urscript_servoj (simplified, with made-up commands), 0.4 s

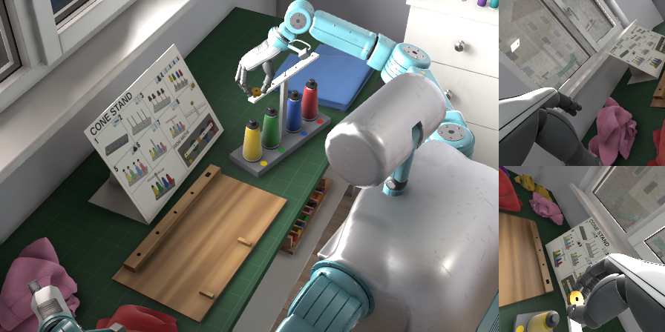R joints 97 53 -67 76 96 -73 -21, 619 -308 1004, 0 1 -100, 73 68 0, 20, tips 15 28 124, 24 63 125, 6 62 125. L joints 24 52 28 105 76 -80 -18, 515 459 996, 34 -14 -93, -88 31 -36, 96, tips 15 12 123, 21 -106 124, 4 -106 125. Torso joints 225. Base. Camera -173 812 2034, 43 -59 -69, -81 -59 0
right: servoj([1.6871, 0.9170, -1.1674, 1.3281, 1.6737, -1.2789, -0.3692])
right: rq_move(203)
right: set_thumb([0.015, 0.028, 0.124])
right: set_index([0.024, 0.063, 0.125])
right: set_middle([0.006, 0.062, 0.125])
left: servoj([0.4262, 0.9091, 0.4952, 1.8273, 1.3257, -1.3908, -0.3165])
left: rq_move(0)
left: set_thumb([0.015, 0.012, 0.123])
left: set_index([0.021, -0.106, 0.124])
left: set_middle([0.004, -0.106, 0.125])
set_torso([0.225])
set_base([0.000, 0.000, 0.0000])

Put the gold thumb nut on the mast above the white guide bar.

right: servoj([1.7592, 0.8465, -1.0996, 0.8247, 1.7462, -1.4915, -0.8652])
right: rq_move(243)
right: set_thumb([0.016, 0.039, 0.121])
right: set_index([0.023, 0.057, 0.123])
right: set_middle([0.006, 0.057, 0.123])
